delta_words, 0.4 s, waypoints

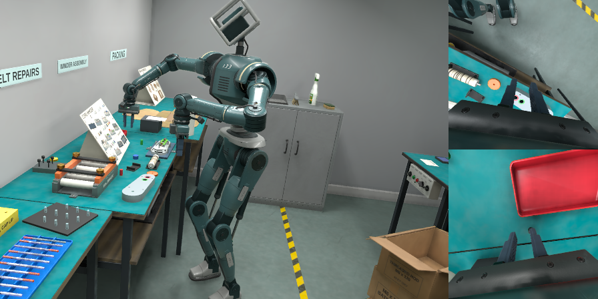R -484 590 2142, 0 100 0, -100 0 -4, 28. L -128 500 1498, 0 100 0, 25 0 -97, 27. Base. Camera 644, 4 30 95, 99 -12 0

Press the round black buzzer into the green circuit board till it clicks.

R left 17 down 20 away 13 tipaway 0 L right 0 B500500500
